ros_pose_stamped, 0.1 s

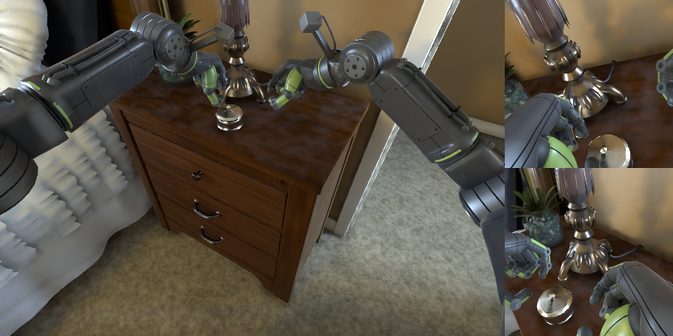R 607 -180 845, 13 66 -74, 98 -21 -1, 16, tips 17 25 107, 17 69 108, 6 43 74, -10 40 66, -22 39 60. L 666 -88 827, -1 -29 -96, -94 33 -9, 14, tips 17 -27 106, 18 -67 108, 6 -43 74, -10 -40 65, -22 -40 58. Camera 101 -22 1176, 67 -16 -72, -24 -97 0
right_pose: {position: {x: 0.6073, y: -0.1802, z: 0.8447}, orientation: {x: -0.726, y: -0.587, z: -0.277, w: 0.230}}
right_gripper: {position: 0.0157}
right_thumb: {thumb_x: 0.0173, thumb_y: 0.0254, thumb_z: 0.1068}
right_index: {index_x: 0.0170, index_y: 0.0689, index_z: 0.1080}
right_middle: {middle_x: 0.0062, middle_y: 0.0434, middle_z: 0.0742}
right_ring: {ring_x: -0.0101, ring_y: 0.0402, ring_z: 0.0658}
right_little: {little_x: -0.0215, little_y: 0.0393, little_z: 0.0595}
left_pose: {position: {x: 0.6665, y: -0.0876, z: 0.8272}, orientation: {x: 0.569, y: -0.809, z: 0.117, w: 0.091}}
left_gripper: {position: 0.0137}
left_thumb: {thumb_x: 0.0171, thumb_y: -0.0265, thumb_z: 0.1064}
left_index: {index_x: 0.0175, index_y: -0.0670, index_z: 0.1077}
left_middle: {middle_x: 0.0064, middle_y: -0.0434, middle_z: 0.0737}
left_ring: {ring_x: -0.0099, ring_y: -0.0403, ring_z: 0.0651}
left_little: {little_x: -0.0219, little_y: -0.0396, little_z: 0.0576}

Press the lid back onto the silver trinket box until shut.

right_pose: {position: {x: 0.6003, y: -0.1838, z: 0.8486}, orientation: {x: -0.725, y: -0.587, z: -0.276, w: 0.230}}
right_gripper: {position: 0.0159}
right_thumb: {thumb_x: 0.0178, thumb_y: 0.0248, thumb_z: 0.1068}
right_index: {index_x: 0.0171, index_y: 0.0680, index_z: 0.1078}
right_middle: {middle_x: 0.0062, middle_y: 0.0435, middle_z: 0.0737}
right_ring: {ring_x: -0.0102, ring_y: 0.0401, ring_z: 0.0653}
right_little: {little_x: -0.0205, little_y: 0.0386, little_z: 0.0595}
left_pose: {position: {x: 0.6489, y: -0.0622, z: 0.8508}, orientation: {x: 0.569, y: -0.809, z: 0.116, w: 0.091}}
left_gripper: {position: 0.0138}
left_thumb: {thumb_x: 0.0169, thumb_y: -0.0263, thumb_z: 0.1064}
left_index: {index_x: 0.0176, index_y: -0.0674, index_z: 0.1077}
left_middle: {middle_x: 0.0064, middle_y: -0.0434, middle_z: 0.0738}
left_ring: {ring_x: -0.0100, ring_y: -0.0404, ring_z: 0.0652}
left_little: {little_x: -0.0218, little_y: -0.0396, little_z: 0.0586}
